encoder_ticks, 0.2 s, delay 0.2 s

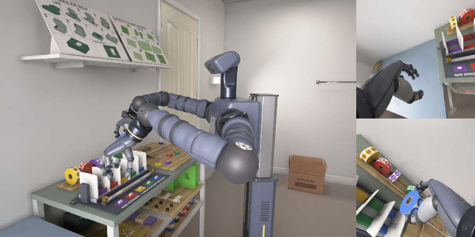R joints 102 30 -94 105 64 -105 94, 549 -149 192, -5 -17 -98, 89 -46 3, 71, tips 15 4 125, 24 90 125, 6 90 125, -10 43 56, -22 42 51. L joints 70 78 -54 125 70 -79 45, 477 330 193, 0 0 -100, -100 0 0, 38, tips 15 -20 124, 24 -73 125, 6 -73 125, -10 -40 66, -22 -39 59. Torso joints 680. Base. Camera 300 1069 492, -2 -99 -16, -100 2 0
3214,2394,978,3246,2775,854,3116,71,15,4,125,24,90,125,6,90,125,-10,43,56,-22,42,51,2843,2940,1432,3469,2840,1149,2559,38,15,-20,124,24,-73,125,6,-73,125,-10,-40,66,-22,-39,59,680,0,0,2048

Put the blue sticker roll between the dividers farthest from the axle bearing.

3189,2374,881,3338,2777,896,3270,56,16,21,124,23,82,125,6,82,124,-10,43,56,-22,42,51,2843,2941,1432,3470,2840,1149,2559,38,15,-19,124,24,-73,126,6,-73,125,-10,-40,66,-21,-39,58,680,0,0,2048
